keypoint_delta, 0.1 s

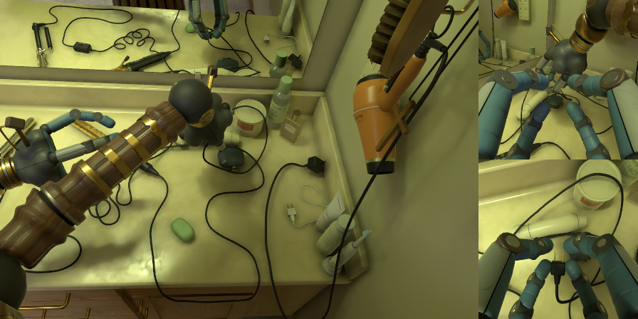R -8 702 569, 12 87 48, 58 33 -74, 32, tips 0 -24 179, 23 0 179, 0 27 180, -27 0 180. L -210 590 435, 87 3 50, 33 -78 -54, 44, tips 0 32 179, 32 0 178, 0 -32 178, -32 0 178. Base. Camera 852, 8 82 56, 100 -10 0

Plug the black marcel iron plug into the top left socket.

R501471499538502487512492505t500500500i500500500m497492496r508503496 L510502502497501504503489497t500494500i496500501m500504501r504500501 B500500500
